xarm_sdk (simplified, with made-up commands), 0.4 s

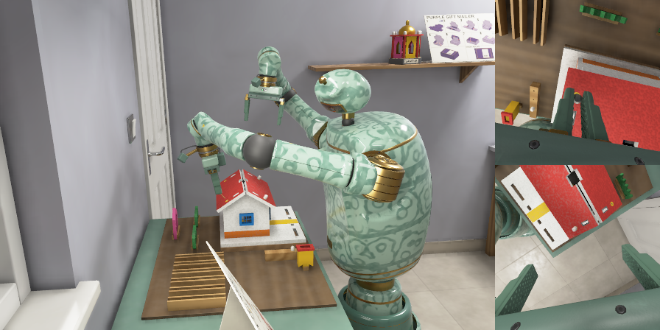R 337 -276 1191, 14 4 -99, 93 -34 11, 110. L 510 -59 1011, -19 0 -98, -1 -100 0, 11. Base. Camera 515 1301 1479, -7 -96 -28, -100 8 -3
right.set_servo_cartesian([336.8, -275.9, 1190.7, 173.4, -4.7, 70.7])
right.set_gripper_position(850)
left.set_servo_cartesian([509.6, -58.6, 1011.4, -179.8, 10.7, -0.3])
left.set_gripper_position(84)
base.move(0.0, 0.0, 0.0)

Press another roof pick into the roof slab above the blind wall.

right.set_servo_cartesian([336.6, -275.7, 1190.7, 173.4, -4.7, 70.7])
left.set_servo_cartesian([506.2, -61.3, 1008.6, -179.6, 8.9, -0.2])
left.set_gripper_position(58)
base.move(0.2, 0.2, 0.0)
